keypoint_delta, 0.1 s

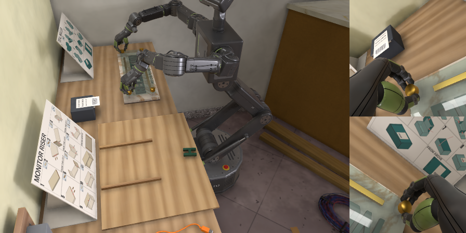R -333 923 1751, 0 100 0, -97 0 -22, 16, tips 9 32 123, 25 62 125, 6 64 125, -10 43 56, -22 42 51. L -233 921 1289, -1 100 0, 94 1 33, 17, tips 21 -30 124, 24 -65 126, 5 -60 125, -10 -43 56, -22 -42 51. Base. Camera 984, 1 65 76, 100 -1 0

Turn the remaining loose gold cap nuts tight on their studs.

R499500501506501501497501500t500497500i500502500m501503500r500500500l500500500 L500500501505500502496500500t499503500i499497500m500497500r499500500l500500500 B500500500
